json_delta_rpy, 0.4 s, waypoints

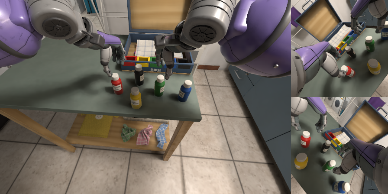R 525 -25 125, 2 0 -100, 94 35 2, 52, tips 15 13 125, 21 80 125, 4 80 125, -13 81 121. L 520 139 125, 2 0 -100, -94 34 -2, 52, tips 15 -13 125, 21 -80 125, 4 -80 126, -12 -81 121. Base. Head 5 52. Camera 189 7 395, 61 5 -79, 9 -100 0

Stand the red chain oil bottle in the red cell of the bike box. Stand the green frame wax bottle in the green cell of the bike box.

{"right": {"position": {"x": -8.7, "y": 9.0, "z": -1.5}, "rotation": {"roll": -0.2, "pitch": 1.4, "yaw": 2.1}, "thumb": {"thumb_x": 0.1, "thumb_y": 0.1, "thumb_z": 0.0}, "index": {"index_x": 0.0, "index_y": 0.2, "index_z": 0.0}, "middle": {"middle_x": 0.0, "middle_y": 0.1, "middle_z": 0.0}, "ring": {"ring_x": 0.1, "ring_y": -0.5, "ring_z": 0.0}}, "left": {"position": {"x": -7.7, "y": 3.9, "z": -0.8}, "rotation": {"roll": 0.2, "pitch": 0.9, "yaw": -1.9}, "thumb": {"thumb_x": 0.1, "thumb_y": 0.2, "thumb_z": 0.0}, "index": {"index_x": 0.0, "index_y": -0.2, "index_z": 0.0}, "middle": {"middle_x": 0.0, "middle_y": -0.1, "middle_z": 0.0}, "ring": {"ring_x": 0.0, "ring_y": -0.2, "ring_z": 0.0}}, "base": {"forward": 0.1, "left": 0.0, "turn_left": 0.0}, "head": {"pan": 0.1, "tilt": 0.0}}
